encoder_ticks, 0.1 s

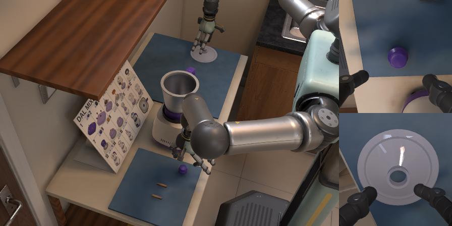R joints 100 53 -127 61 -67 19 23, 570 -544 89, -1 0 -100, 22 98 0, 45, tips 0 -32 145, 23 102 129, 0 30 147, -23 100 132. L joints 106 40 -125 118 -62 0 -23, 450 205 91, 1 -1 -100, 99 -12 1, 66, tips 0 43 145, 23 -103 129, 0 -41 147, -23 -103 129. Torso joints 815. Base. Camera 289 1053 1291, 18 -65 -74, -95 -32 5
3188,2652,601,2746,1284,2261,2308,45,0,-32,145,23,102,129,0,30,147,-23,100,132,3258,2502,623,3390,1342,2044,1790,66,0,43,145,23,-103,129,0,-41,147,-23,-103,129,815,0,0,2048

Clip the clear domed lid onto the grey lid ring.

3137,2650,640,2732,1299,2240,2297,45,0,-32,145,23,102,129,0,30,147,-23,103,128,3259,2502,624,3391,1341,2045,1791,65,0,42,145,23,-103,129,0,-41,147,-23,-103,129,815,0,0,2048
